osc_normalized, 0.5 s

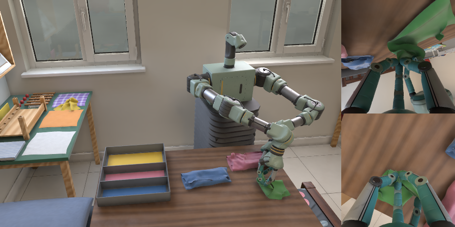R 673 -65 67, 15 -29 -95, -98 10 -18, 3, tips 0 -7 147, 8 6 147, -10 5 145. L 595 -39 70, 51 -61 -60, 66 73 -19, 3, tips 0 13 147, 7 -3 147, -8 -1 147. Base. Camera 1580 -696 973, -86 18 -47, 22 98 -2

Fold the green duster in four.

[0.007, 0.023, -0.007, 0.008, -0.008, 0.000, 0.63, 0.000, 0.000, 0.000, 0.000, 0.000, 0.000, 0.000, 0.000, 0.000, 0.009, 0.040, -0.008, 0.000, 0.000, 0.000, 1.00, 0.000, 0.000, 0.000, 0.000, 0.000, 0.000, 0.000, 0.000, 0.000, 0.000, 0.000, 0.000]
